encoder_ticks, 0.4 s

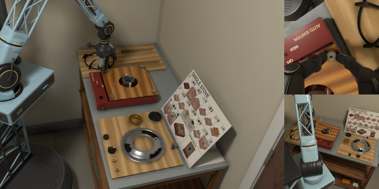R joints -69 32 -4 115 5 33 -34, 306 536 104, -1 0 -100, -10 100 1, 18, tips 0 -22 176, 30 113 166, 0 19 178, -30 112 166. Torso joints 483. Base. Camera 999 -851 1247, -23 72 -65, 93 37 8
1268,2412,2001,3355,2102,2425,1657,18,0,-22,176,30,113,166,0,19,178,-30,112,166,483,0,0,2048

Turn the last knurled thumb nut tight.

1156,2424,1861,3354,2235,2439,2084,3,0,-18,174,30,113,166,0,11,176,-30,112,166,482,0,0,2048
